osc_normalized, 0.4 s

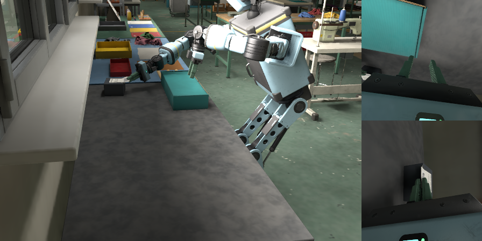R 804 -78 81, 84 43 -33, 30 15 94, 5. L 513 249 195, 24 0 -97, 2 100 1, 42. Base. Camera 893 1990 710, -17 -90 -40, -98 18 2

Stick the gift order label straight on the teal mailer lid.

[0.013, -0.005, 0.063, -0.013, 0.004, -0.003, 0.93, 0.000, 0.000, 0.000, 0.000, 0.000, 0.000, 0.24, 0.000, 0.000, 0.000]
